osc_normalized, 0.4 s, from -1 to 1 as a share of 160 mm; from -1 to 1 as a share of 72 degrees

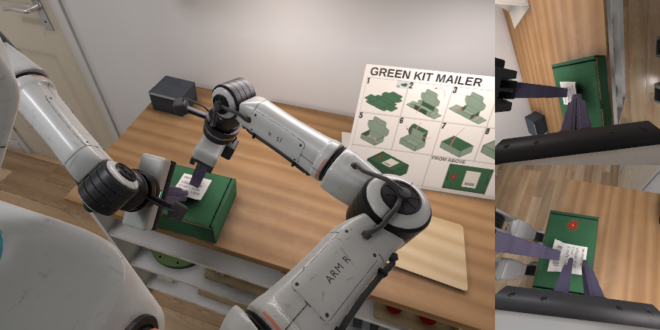R 447 -34 100, -4 37 -93, 100 3 -3, 22. L 385 -19 101, 57 1 -82, -82 0 -57, 0. Base. Camera 57 -288 647, 63 21 -75, 31 -95 0

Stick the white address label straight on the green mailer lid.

[-0.025, 0.044, -0.094, -0.004, -0.021, -0.008, 0.65, -0.010, 0.002, -0.058, -0.002, 0.001, 0.001, 0.99, 0.000, 0.000, 0.000]
